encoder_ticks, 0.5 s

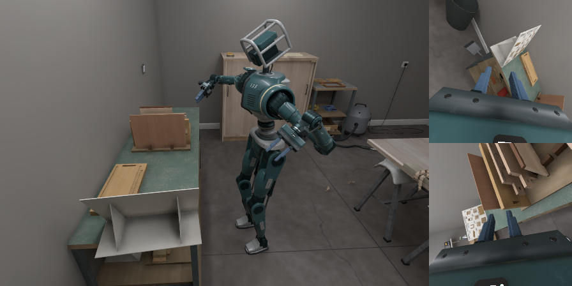R joints 130 113 -126 141 -98 47 -112, 383 -295 306, 71 43 -56, -25 -59 -77, 26. L joints -48 29 95 134 90 -82 29, 211 532 341, 79 13 -60, 50 -70 51, 40. Torso joints 502. Base. Camera 622 1259 840, -20 -85 -49, -97 23 0
3527,3338,620,3650,934,2578,772,26,1506,2375,3132,3568,3066,1119,2375,40,502,0,0,2048

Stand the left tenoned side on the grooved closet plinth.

3319,3320,621,3643,939,2301,897,26,1505,2376,3134,3568,3068,1118,2377,40,501,0,0,2048
